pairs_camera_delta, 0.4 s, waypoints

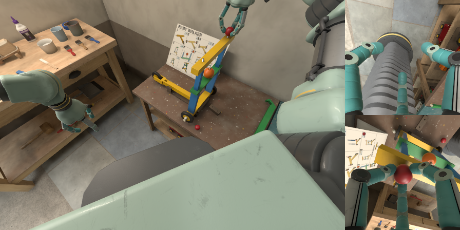R 245 -362 552, 0 50 87, -68 63 -36, 26, tips 0 -20 146, 19 11 146, -19 10 146. L -360 42 555, 0 51 86, -3 -86 51, 70, tips 0 43 147, 37 -21 146, -36 -21 147. Base. Camera 739, 0 -51 -86

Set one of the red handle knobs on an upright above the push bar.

R: position x=+1 y=-7 z=-12 grip=-15 thumb thumb_x=+0 thumb_y=+8 thumb_z=-4 index index_x=-10 index_y=-6 index_z=-4 middle middle_x=+8 middle_y=-5 middle_z=-3 | L: position x=+0 y=+0 z=+0 rotation rx=+0.1 ry=+0.0 rz=+0.0 grip=+1 thumb thumb_x=+0 thumb_y=+0 thumb_z=+0 index index_x=+0 index_y=+0 index_z=+0 middle middle_x=+0 middle_y=+0 middle_z=+0 | base forward=+0 left=+0 turn_left=+0.0
